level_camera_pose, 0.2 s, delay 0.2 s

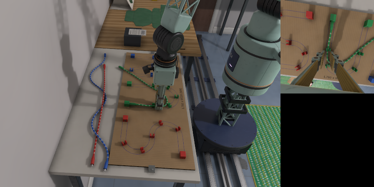R 119 729 690, 0 100 0, 4 0 100, 23. Camera 757, 3 70 72, 100 -4 0
R530682422500600500504500600023

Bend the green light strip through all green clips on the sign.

R529677423500600500475500597023
